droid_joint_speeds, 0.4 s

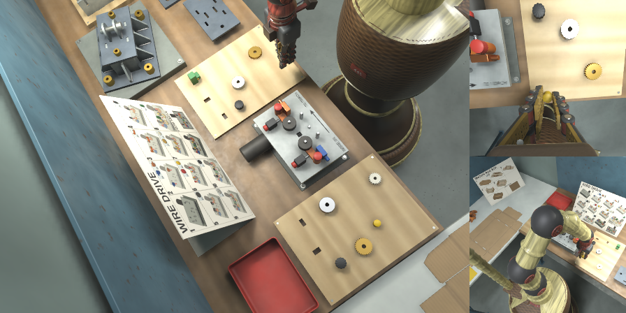R joints 23 -2 35 120 -1 26 -10, 374 -144 96, 0 -1 -100, -20 -98 1, 16. Torso joints 268. Camera 776 287 1007, -11 -33 -94, -72 68 -15

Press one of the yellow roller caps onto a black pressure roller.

[-0.52, 0.11, -0.10, -0.21, -0.03, 0.18, 0.51, 0.93, 0.000]
